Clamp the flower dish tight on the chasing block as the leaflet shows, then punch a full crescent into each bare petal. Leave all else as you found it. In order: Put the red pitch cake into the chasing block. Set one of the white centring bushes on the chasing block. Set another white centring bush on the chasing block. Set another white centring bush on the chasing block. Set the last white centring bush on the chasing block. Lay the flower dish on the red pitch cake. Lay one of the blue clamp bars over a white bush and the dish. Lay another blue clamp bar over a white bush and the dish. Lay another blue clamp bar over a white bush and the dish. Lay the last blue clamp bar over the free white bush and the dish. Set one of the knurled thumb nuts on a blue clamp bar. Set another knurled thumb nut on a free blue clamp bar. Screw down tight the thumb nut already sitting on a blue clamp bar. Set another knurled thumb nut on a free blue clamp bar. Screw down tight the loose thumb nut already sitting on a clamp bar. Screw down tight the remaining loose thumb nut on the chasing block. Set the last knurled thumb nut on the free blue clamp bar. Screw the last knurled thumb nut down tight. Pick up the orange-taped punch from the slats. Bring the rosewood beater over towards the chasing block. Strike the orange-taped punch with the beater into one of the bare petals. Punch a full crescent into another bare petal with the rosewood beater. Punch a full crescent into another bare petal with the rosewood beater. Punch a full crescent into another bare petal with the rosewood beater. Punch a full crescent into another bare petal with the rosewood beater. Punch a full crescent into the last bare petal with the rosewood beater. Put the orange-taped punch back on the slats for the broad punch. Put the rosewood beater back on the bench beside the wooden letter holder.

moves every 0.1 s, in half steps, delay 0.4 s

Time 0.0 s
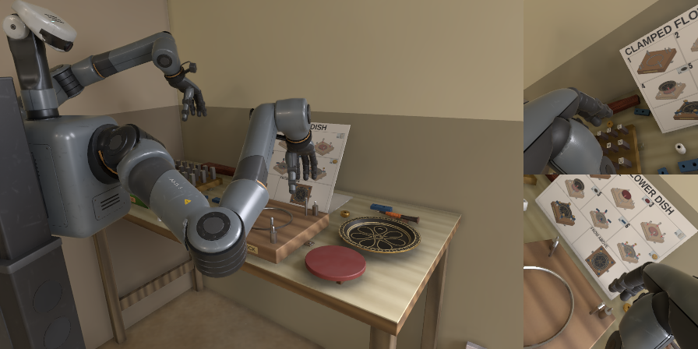C517 R520572472501600500531500595096t517487622i529606624m506607625r482607621e478566377 L440534546500600500469501405096t517513622i529394623m506393625r482393621e344502533

hold
R500496500 L500496500
R500484500e500486500 L500484500e500486500
R500470500e500468500 L500470500e500470500
R498458501e500458500 L498458501e500458500
R497448499e503456501 L497448499e499454498
R500448500e503456503 L500448500e501454497
R500456500e501458502 L500456500e500458500
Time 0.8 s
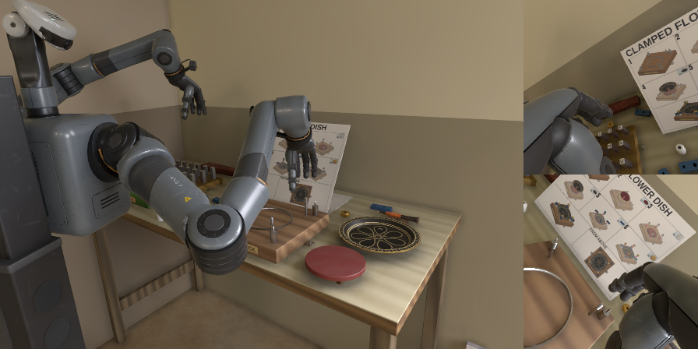C517 R520570472500600500531500595096t517487622i529606624m506607625r482607621e478564378 L441531547500600500468501405096t517513622i529394623m506393625r482393621e344501532

R500458500e500456500 L500458500e500458500
R500458500e500458500 L500458500e500458500
R500456500e500458500 L500458500e500458500
R500458500e500458500 L499458498e500458500
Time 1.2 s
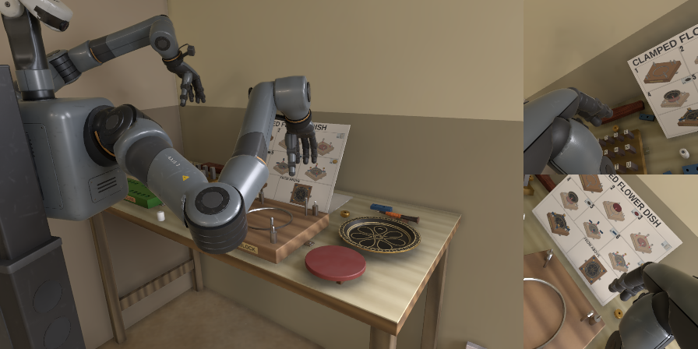C517 R520559472501600500531500595096t517487622i529606624m506607625r482607621e479555378 L440520547501600500469501405096t517513622i529394623m506393625r482393621e345492532

R500460500e499458498 L500460500e498458501
R498460501e499458498 L500460500e498458501
R498464501e497460499 L498464501e498460501
R500474500e495466498 L498474501e499466503
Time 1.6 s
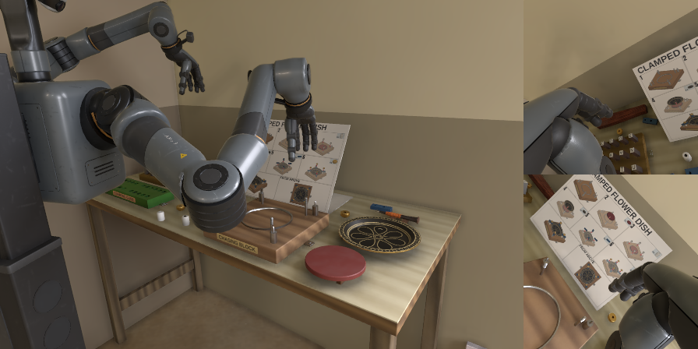C517 R520550472501600500531500595096t517487622i529606624m506607625r482607621e479546378 L440511547500600500469501405096t517513622i529394623m506393625r482393621e345482532

Re495482498 L500488500
L500498500
R500500500
hold
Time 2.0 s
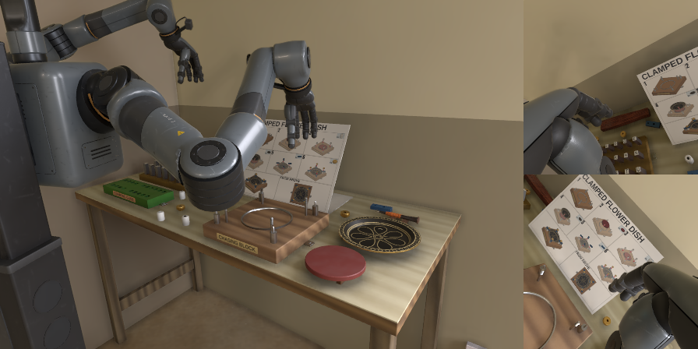C517 R520542472501600500531500595096t517487622i529606624m506607625r482607621e479537378 L440503547500600501468501405096t517513622i529394623m506393625r482393621e344473532

hold
B499500501
B492500509
B480500524
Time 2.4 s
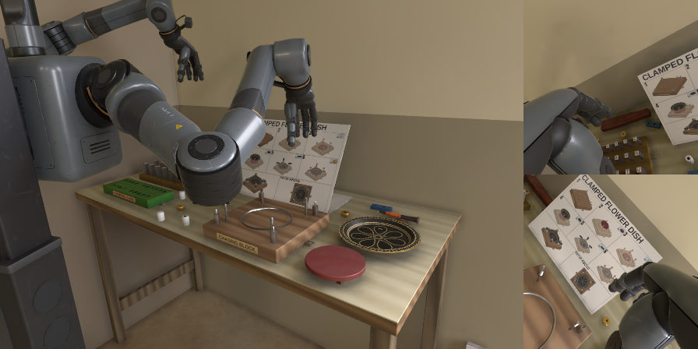C517 R520542472500600500531500595096t517487622i529606623m506607625r482607621e478535377 L440503547500600500469501405096t517513622i529394623m506393625r482393621e344471533

R497498497 B466499542
L490494491 B454498556
R491492493 B446497565
B442496568
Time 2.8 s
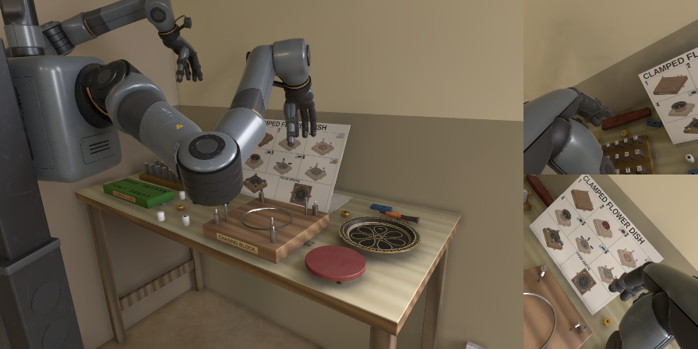C517 R519542473500600500529500596096t517487622i529606623m506607625r482607621e478535377 L439503546500600500470500405096t517513622i529394623m506393625r482393621e343471531

L501498497 B443496568
B447497561
B454498551
B466498538
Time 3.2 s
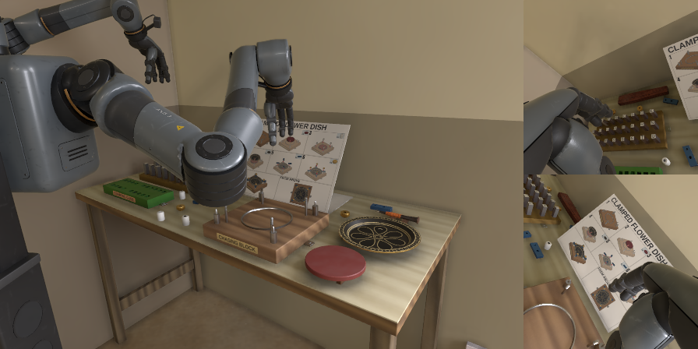C517 R503541476501600500513500599096t517487622i529606623m506607625r482607621e480534376 L412503535500600501487501401096t517513622i529394623m506393625r482393621e324471508

B480499523
R502504506 L503504508 B493499505
B500499492
R505504507 L505504509 B502499483
